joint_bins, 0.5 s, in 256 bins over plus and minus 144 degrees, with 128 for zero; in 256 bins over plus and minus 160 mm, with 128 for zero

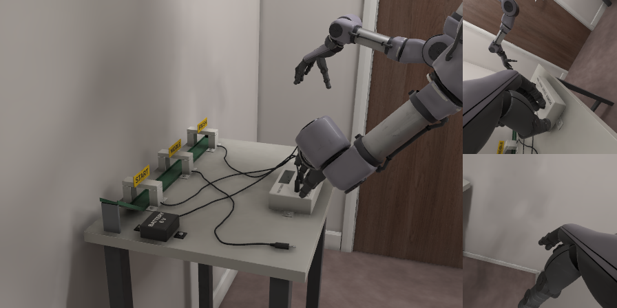R joints 17 -8 85 -8 -65 1, 584 -215 134, 0 0 -100, 100 0 0, 96, tips 15 -12 123, 26 105 124, 5 106 125, -16 106 122, -40 102 103. L joints -42 56 78 -40 53 21, 251 452 90, 45 -12 -89, -10 98 -19, 23, tips 15 -28 125, 22 -66 125, 5 -66 125, -11 -40 66, -27 -38 59. Torso joints 636. Base. Camera -185 1342 556, 54 -76 -37, -81 -58 0

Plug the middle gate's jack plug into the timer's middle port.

128 128 128 128 128 128 255 128 128 128 128 128 128 128 128 128 128 128 128 128 128 128 147 127 107 104 144 155 62 128 128 128 128 128 128 128 128 128 128 128 128 128 128 128 128 128 128 128
